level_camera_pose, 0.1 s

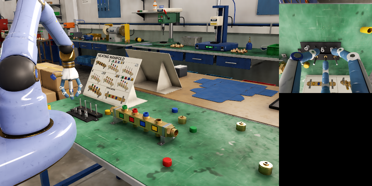R -362 390 1231, 0 100 -1, -27 1 96, 37, tips 0 -27 147, 23 14 146, -23 14 147. Base. Camera 506, -1 30 95, 100 3 0
R409598558500600499473501596037t500500500i500500500m500500500 B500500500

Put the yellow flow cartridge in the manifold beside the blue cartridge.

R397599563500600500473500596037t500500499
